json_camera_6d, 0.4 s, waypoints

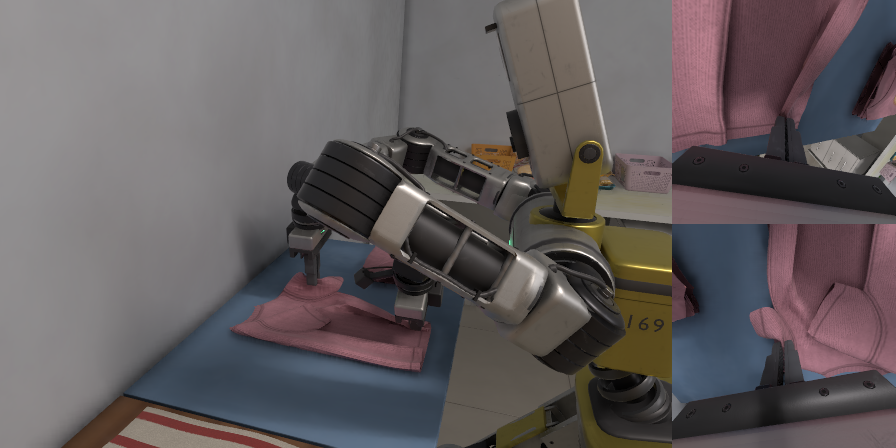R -46 107 1027, 2 90 44, -31 43 -85, 4. L 145 176 925, 13 69 71, 28 -72 64, 2. Base. Camera 492, 2 -95 -32
{"right": {"position": [-0.046, 0.107, 1.027], "rotation": [0.951, 0.117, -0.285, -0.307, 0.427, -0.851], "gripper": 0.004}, "left": {"position": [0.145, 0.176, 0.925], "rotation": [-0.951, -0.114, 0.288, 0.280, -0.716, 0.639], "gripper": 0.002}, "base": [0.000, 0.000, 0.000]}

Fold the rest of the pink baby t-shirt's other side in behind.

{"right": {"position": [-0.057, 0.107, 0.998], "rotation": [0.951, 0.114, -0.287, -0.305, 0.484, -0.820], "gripper": 0.006}, "left": {"position": [0.143, 0.176, 0.919], "rotation": [-0.951, -0.113, 0.288, 0.279, -0.717, 0.639], "gripper": 0.003}, "base": [0.000, 0.000, 0.000]}
